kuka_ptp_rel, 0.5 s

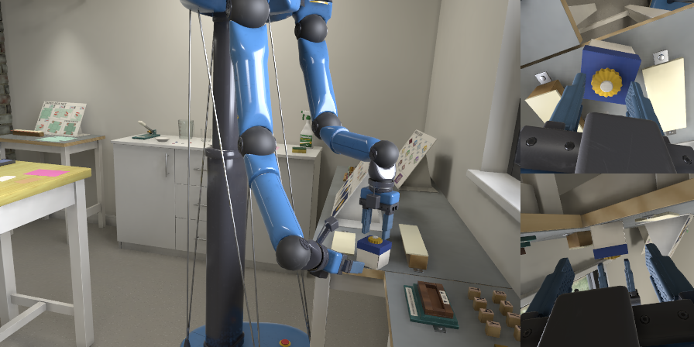R joints 39 12 47 58 -98 51, 410 -245 877, 23 90 -37, -97 25 0, 88. L joints -39 21 69 0 -90 -64, 451 -90 917, 0 0 -100, -97 24 0, 51. Torso joints 841. Base. Camera 692 -1190 1318, -48 85 -22, 86 50 4

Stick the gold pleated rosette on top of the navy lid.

R: PTP_REL {A1 -0.03, A2 0.17, A3 -0.32, A4 -0.01, A5 0.09, A6 -0.08}
L: PTP_REL {A1 -4.72, A2 -10.55, A3 21.03, A4 0.02, A5 -10.51, A6 4.73}
